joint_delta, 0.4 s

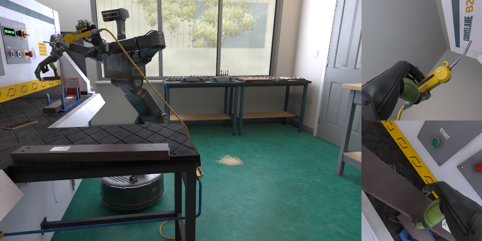R joints 112 36 -105 112 70 -86 97, 500 -137 237, -1 0 -100, 94 -34 -1, 71, tips 13 3 124, 23 90 125, 6 90 125, -10 43 56, -22 42 51. L joints 120 62 -119 128 -18 -93 72, 532 344 469, 73 68 -10, -34 24 -91, 30, tips 16 -20 126, 21 -65 126, 4 -65 125, -13 -63 122, -27 -60 109. Torso joints 392. Base. Camera 1169 1412 359, -76 -59 -26, -61 79 0

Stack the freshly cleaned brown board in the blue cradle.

R501499501499502498499485t502530497i499486500m500485498r500499500l501500500 L500501500500500502499485t499485498i500507499m500502500r500503499 B452491385
